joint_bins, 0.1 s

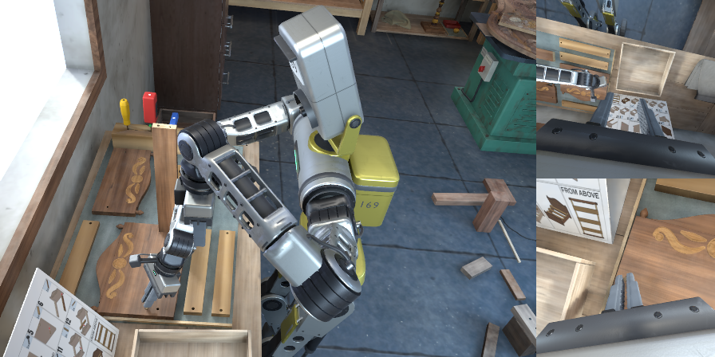R joints 79 -14 -117 65 -117 51 -111, 462 165 59, 39 21 -90, 48 -88 0, 6. L joints 157 59 -120 107 -50 109 45, 319 286 489, -1 -1 -100, 3 100 -1, 42. Torso joints 465. Base. Camera 282 883 1166, -9 -74 -67, -99 2 11

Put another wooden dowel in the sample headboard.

128 128 128 127 128 128 128 0 128 128 128 128 128 128 128 97 128 128 128 128
